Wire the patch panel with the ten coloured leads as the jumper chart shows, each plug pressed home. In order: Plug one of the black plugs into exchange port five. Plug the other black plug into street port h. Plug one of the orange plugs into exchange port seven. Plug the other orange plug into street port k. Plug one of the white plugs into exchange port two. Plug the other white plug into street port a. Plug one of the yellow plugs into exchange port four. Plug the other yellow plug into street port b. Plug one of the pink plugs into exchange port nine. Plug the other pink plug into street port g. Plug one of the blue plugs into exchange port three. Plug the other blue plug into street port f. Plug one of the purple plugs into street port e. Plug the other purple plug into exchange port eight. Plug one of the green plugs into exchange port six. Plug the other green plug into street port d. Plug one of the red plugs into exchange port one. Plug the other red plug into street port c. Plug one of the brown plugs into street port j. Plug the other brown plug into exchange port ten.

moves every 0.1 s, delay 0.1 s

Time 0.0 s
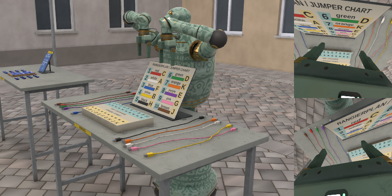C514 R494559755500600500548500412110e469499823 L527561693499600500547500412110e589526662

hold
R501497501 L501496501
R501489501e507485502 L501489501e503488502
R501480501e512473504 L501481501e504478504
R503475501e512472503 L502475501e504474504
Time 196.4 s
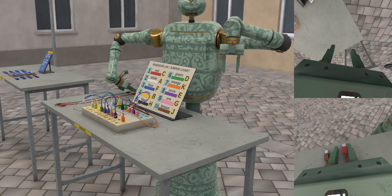C514 R475629822568555549559500419027e451537830 L600563635494598483597501476050e669531662

R500515499
R500510500
R500504500500499500473
hold
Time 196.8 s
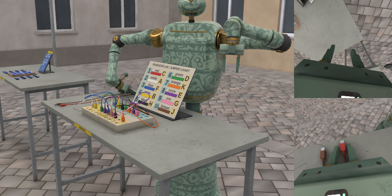C514 R475633821568554550559500419025e449540827 L600563635494598483597501476050e669531662

hold
hold
R501499502
R507480506498501504500
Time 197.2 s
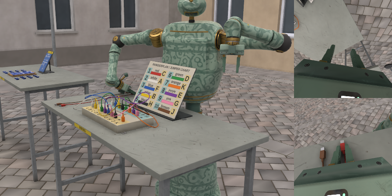C514 R476632822567555550559500420014e449540827 L599563635495598483597501476050e669532662

R513458510495501506500
R515447509492500510500
R512447503490500514500e553458548
R502454486489500516500e548470536
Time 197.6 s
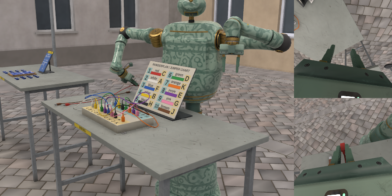C514 R480612824558570542559500419014e467522848 L600563635494598483597501476050e669532662

R492463467488500517500e532482521
R484475454488500517500e510496506
R480485447489500515500e491507495
R477489443489500514500e480513488
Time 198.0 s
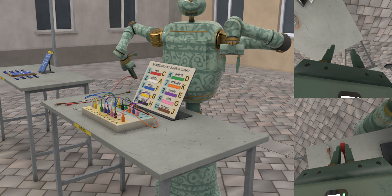C514 R475600805537588528559501420014e472519852 L600563635495598483597501476050e669531662

R476490443489500514500e476514485
R477489443489500515500e474514481
R477489443489500515500e473515477
R477490441489500515500
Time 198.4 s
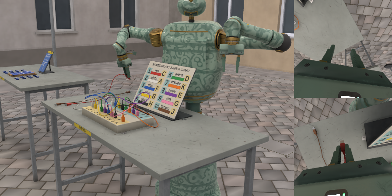C514 R465596780517598513559501420014e461526843 L600563635495598483597501476050e669531662

R478490441488501515500
R480491441488500515500
R482493440489500515500
R483494439489500515500
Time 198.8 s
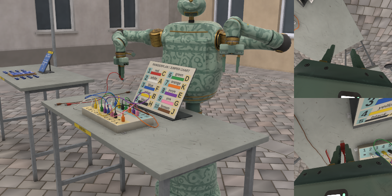C514 R456593754495600497559501419014e449532827 L600563635494598483597501476050e669532662

R483495439488500515500
R483498440488500515500e483512456
R484505441487500517500e487514456
R484520451486500518500
